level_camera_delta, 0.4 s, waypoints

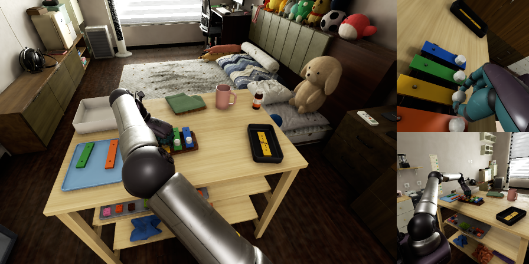R -134 549 549, 0 100 0, 100 0 -5, 10, tips 17 30 124, 15 65 125, 7 44 64, -10 43 57, -22 42 52. Camera 612, 0 67 75, 100 0 0

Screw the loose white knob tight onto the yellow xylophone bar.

R501496501500448501506t499495500i500503500m500500499r500500498l500500498
